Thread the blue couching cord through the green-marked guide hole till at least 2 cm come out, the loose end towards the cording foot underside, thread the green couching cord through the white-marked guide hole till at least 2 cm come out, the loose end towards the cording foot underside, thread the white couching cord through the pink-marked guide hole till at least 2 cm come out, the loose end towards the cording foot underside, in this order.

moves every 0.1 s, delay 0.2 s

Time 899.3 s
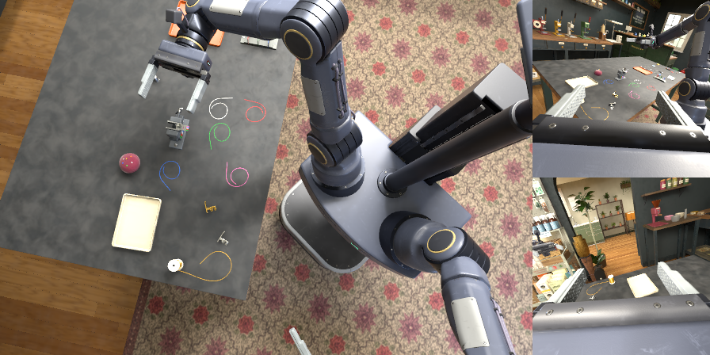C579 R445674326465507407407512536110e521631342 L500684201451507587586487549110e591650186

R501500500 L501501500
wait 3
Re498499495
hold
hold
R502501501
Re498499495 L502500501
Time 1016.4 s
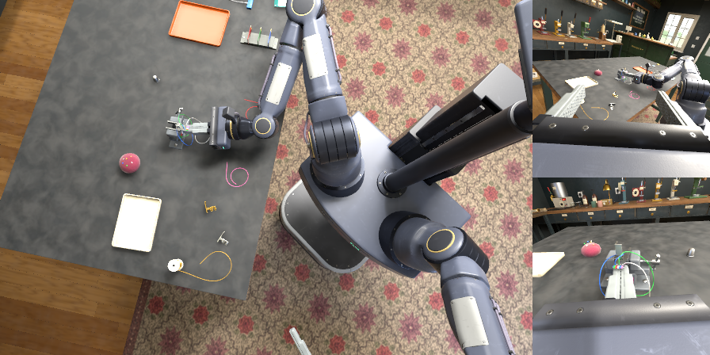C579 R442729331402517502502500600000e527692398 L500684202451507587586487550110e591651186

R502509500499500496500
R502509500499500495500e497489497
R502509500500500495500e496487497
R501506500
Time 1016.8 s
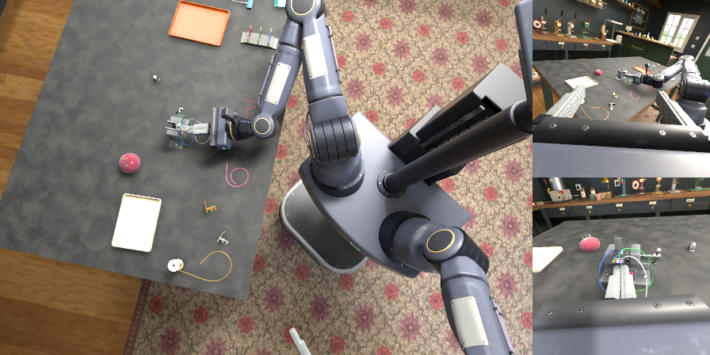C579 R443732331403522502502500600000e527691398 L500684202451507587586487550110e591651186

R501503500500500499500
hold
hold
hold
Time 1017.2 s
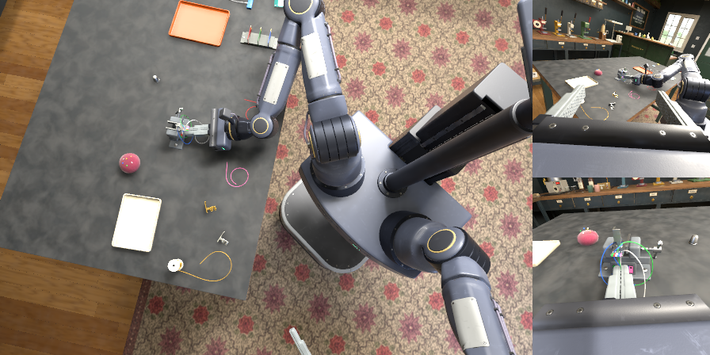C579 R443735331404527502502500600000e525689397 L500684202451507587586487550110e591650186

hold
hold
hold
R501501500500500500512
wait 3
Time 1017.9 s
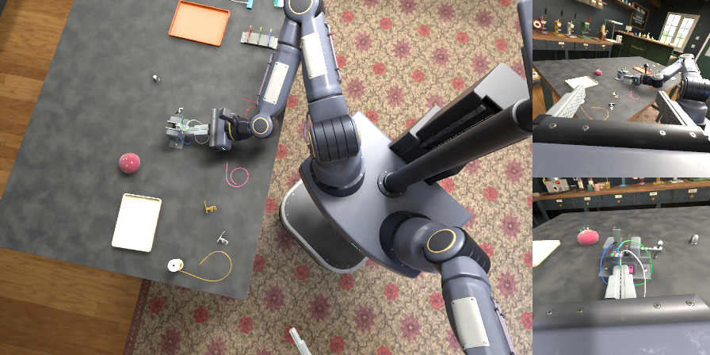C579 R443735331404527502502500600000e525689397 L500684202451507587586487550110e591650186

R503500501
R508499501500500497500
R512499500500500495500
R515499499500500494500
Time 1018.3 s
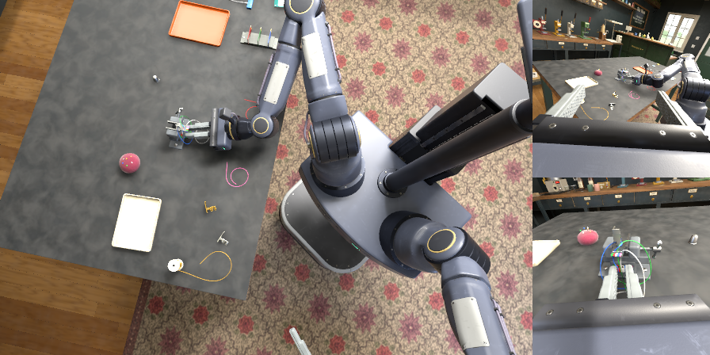C579 R444734331404529502502500600012e527687397 L500684202451507587586487550110e591650186

R516499499500500494504
R516498500500500494500
R514499500499500494500
R508500500
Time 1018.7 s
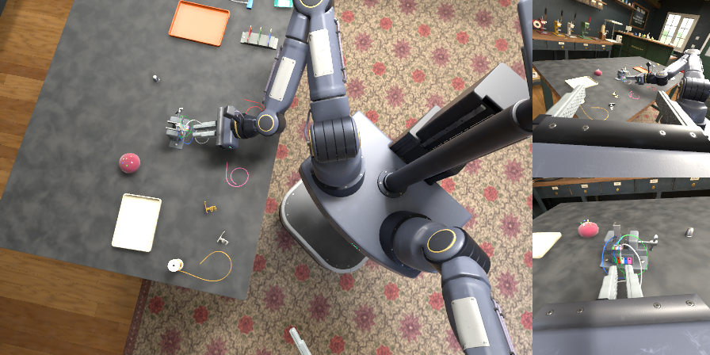C579 R451733331408538502502500600016e532677394 L500684202451507587586487549110e591650186

hold
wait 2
R501501500
hold
hold
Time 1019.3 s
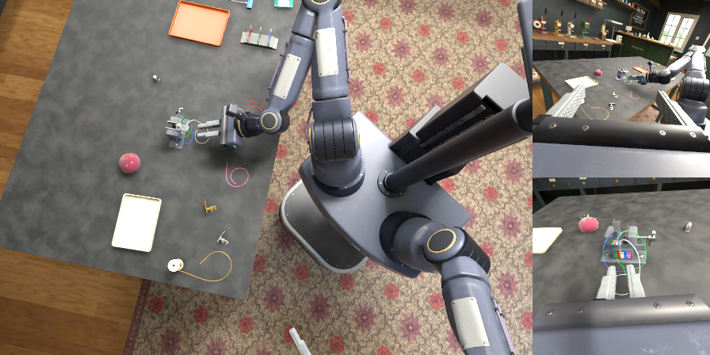C579 R452733331409541502502500600016e534674393 L500684202451507587586487550110e591650186

R502489501500500496500
R503477501500501491500
R506474500500500488500e543439459
R506476499500500487540e545455461
R506477499500500488540e540464461
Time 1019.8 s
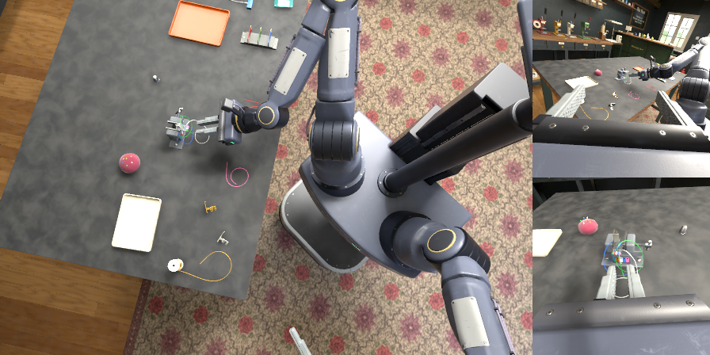C579 R453726331413549503503500600016e540660386 L500684202451507587586487549110e591650186

R506478498499499489540e534474467
R507478499499500490540e527490483
R510475500499500492540e523507503
R515471500499500493540e521519515
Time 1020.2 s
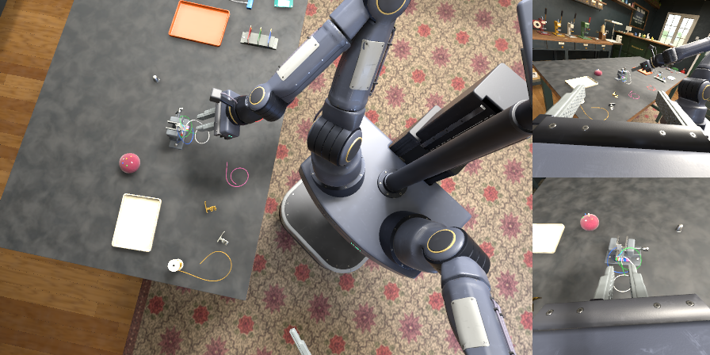C579 R456714331424565503503499600036e559644369 L500684201451507587586487549110e591650186

R518471500499500495540
R517477499500499498540
R512486500500499499534
hold
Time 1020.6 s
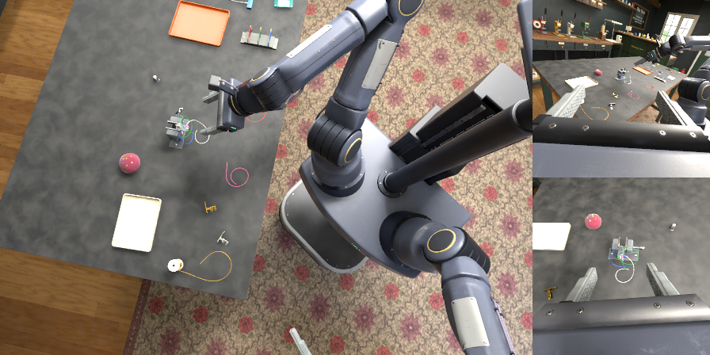C579 R462703331429570502503500600083e566649374 L500684202451507587586487549110e591650186

R501500500
hold
R501501501
hold
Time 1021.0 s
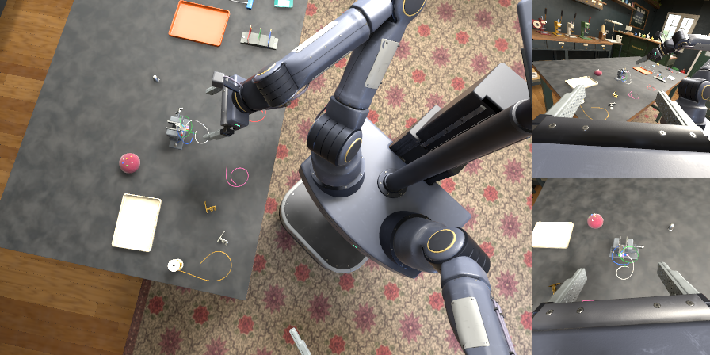C579 R464700330429571501502500600110e568652376 L500684201451507587586487549110e591650186

hold
hold
hold
hold
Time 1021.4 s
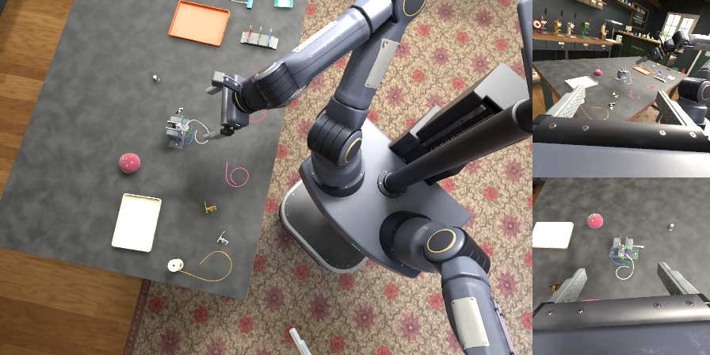C579 R464701331429571501502500600110e568653376 L500684201451507587586487549110e591650186

hold
hold
hold
hold
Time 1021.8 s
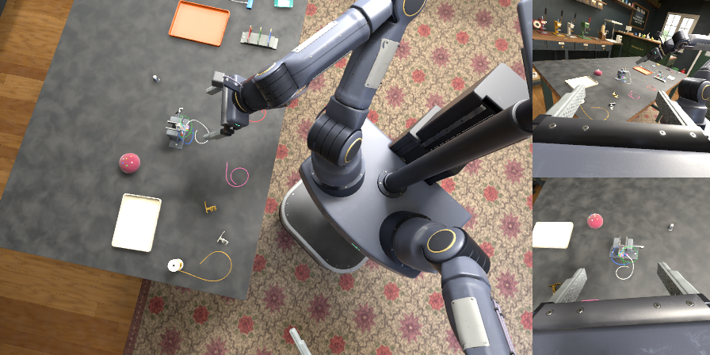C579 R464701331429571501502500600110e568653376 L500684201451507587586487549110e591650186

hold
hold
hold
hold
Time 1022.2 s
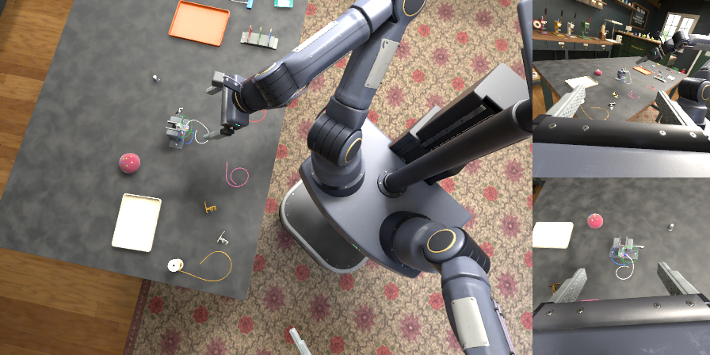C579 R464701331429571501502500600110e568653376 L500684201451507587586487549110e591650186

done
